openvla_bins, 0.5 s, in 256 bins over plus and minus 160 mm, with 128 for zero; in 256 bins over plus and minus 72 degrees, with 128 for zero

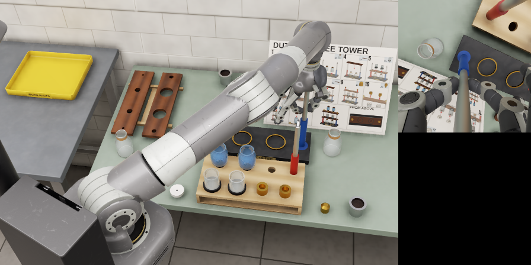R 334 -79 1735, 6 67 74, -98 17 -7, 9, tips 0 -19 175, 30 95 176, 0 13 178, -30 95 176. Base. Camera 1451, -7 -67 -74

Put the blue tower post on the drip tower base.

129 127 128 134 193 199 0 128 128 128 128 128 128 128 128 128 128 128 128 128 128 128
